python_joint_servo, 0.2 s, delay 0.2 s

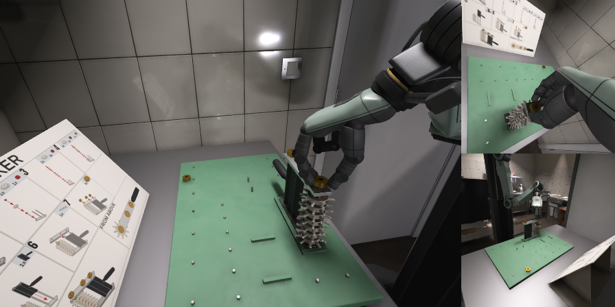R joints -36 2 126 -38 -110 54, 470 145 193, 0 0 -100, 80 -59 0, 20, tips 19 36 149, 31 74 150, 9 74 150, -13 51 68. Torso joints 816. Base. Camera 631 481 422, 2 -89 -46, -100 0 -4
arm.servo_j([-0.626, 0.030, 2.196, -0.655, -1.917, 0.936])
arm.gripper.move(0.020)
arm.move_thumb(0.019, 0.036, 0.149)
arm.move_index(0.031, 0.074, 0.150)
arm.move_middle(0.009, 0.074, 0.150)
arm.move_ring(-0.013, 0.051, 0.068)
torso.move(0.816)
base.move(0.000, 0.000, 0.000)

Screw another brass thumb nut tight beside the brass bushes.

arm.servo_j([-0.622, 0.025, 2.203, -0.645, -1.905, 0.917])
arm.gripper.move(0.023)
arm.move_thumb(0.019, 0.034, 0.149)
arm.move_index(0.031, 0.076, 0.150)
arm.move_middle(0.009, 0.076, 0.150)
